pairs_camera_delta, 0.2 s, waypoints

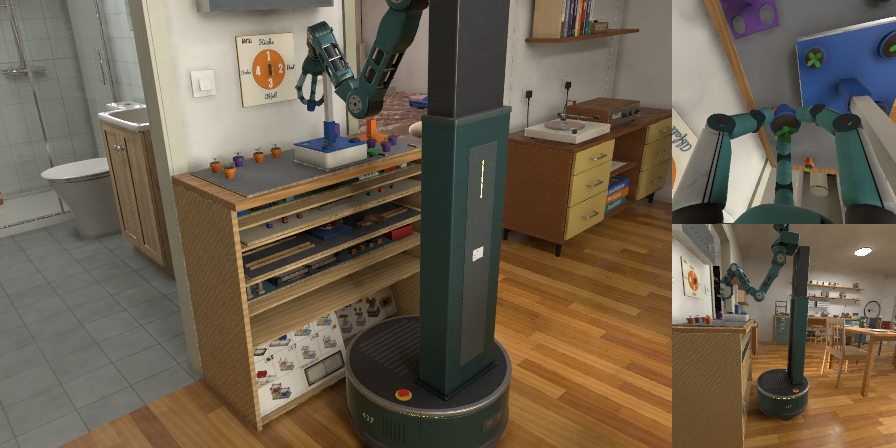R -82 -424 1858, -13 86 49, 0 50 -87, 33, tips 0 -23 152, 22 13 152, -23 13 152. Base. Camera 1307, -4 -93 -37

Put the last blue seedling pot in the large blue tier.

position x=-32 y=+32 z=-25 rotation rx=-5.6 ry=+3.0 rz=-4.2 grip=-14 thumb thumb_x=+0 thumb_y=+8 thumb_z=-3 index index_x=-11 index_y=-6 index_z=-4 middle middle_x=+10 middle_y=-6 middle_z=-4 | base forward=+0 left=+0 turn_left=+0.0
